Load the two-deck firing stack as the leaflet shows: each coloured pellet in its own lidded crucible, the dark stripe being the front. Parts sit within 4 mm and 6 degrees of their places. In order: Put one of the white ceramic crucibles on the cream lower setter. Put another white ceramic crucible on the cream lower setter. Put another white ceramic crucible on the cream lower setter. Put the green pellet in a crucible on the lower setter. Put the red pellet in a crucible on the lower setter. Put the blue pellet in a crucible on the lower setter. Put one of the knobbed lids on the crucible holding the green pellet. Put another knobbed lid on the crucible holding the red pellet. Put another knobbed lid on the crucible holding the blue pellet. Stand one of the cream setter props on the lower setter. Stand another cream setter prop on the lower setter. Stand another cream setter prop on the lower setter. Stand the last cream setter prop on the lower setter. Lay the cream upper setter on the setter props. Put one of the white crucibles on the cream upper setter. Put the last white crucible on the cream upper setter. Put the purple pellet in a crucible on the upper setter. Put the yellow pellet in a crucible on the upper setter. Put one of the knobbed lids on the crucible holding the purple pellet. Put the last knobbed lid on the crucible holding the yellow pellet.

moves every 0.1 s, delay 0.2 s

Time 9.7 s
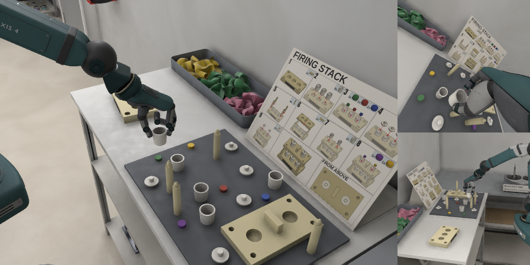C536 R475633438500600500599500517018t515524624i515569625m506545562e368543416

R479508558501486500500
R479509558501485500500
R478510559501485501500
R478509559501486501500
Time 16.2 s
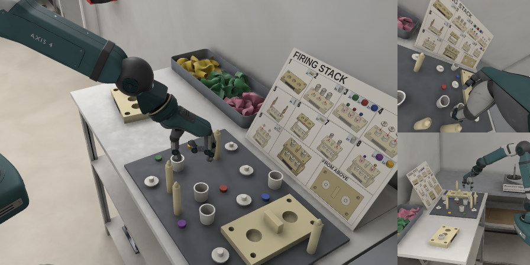C536 R500636409500600501600500491036t515511625i515582626m506544574e392548413

R508541480499503499500
R503532490
R501518496
hold
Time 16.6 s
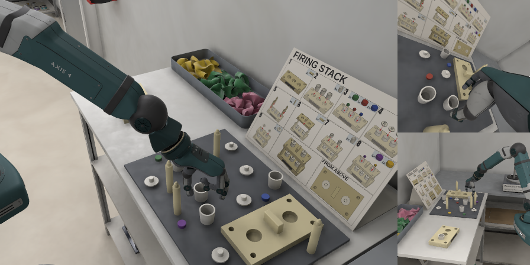C536 R505650398500600500599500485036t515511625i515582626m506544574e401551410

R500501499
hold
R500501500t500504500i500496500
R500508500
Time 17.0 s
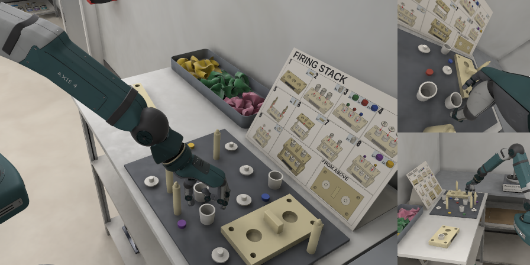C536 R505654397500600500599500485036t515511625i515582626m506544574e403553409

R500514500i500495500
R501515500t500504500i500495500
R501512500t500504500i500494500
R500507500t500504500i500494500
